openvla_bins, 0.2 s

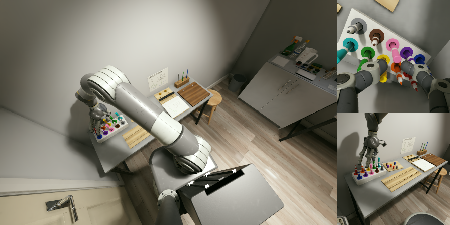R -488 69 869, -5 61 79, -39 71 -58, 22, tips 0 -23 175, 30 103 172, 0 22 178, -30 103 172. Base. Camera 1702, 0 -53 -85

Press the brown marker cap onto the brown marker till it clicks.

145 98 126 127 135 144 41 128 128 128 128 133 123 128 128 128 128 134 124 128 128 128
